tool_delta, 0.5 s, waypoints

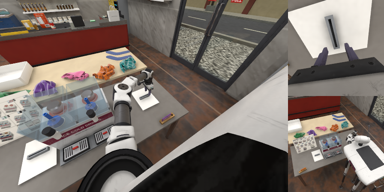R 36 673 654, 0 100 2, -51 -2 86, 54. Base. Camera 742, 0 74 67, 100 0 0

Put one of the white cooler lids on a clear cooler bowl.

R498499541500500500486 B500500500
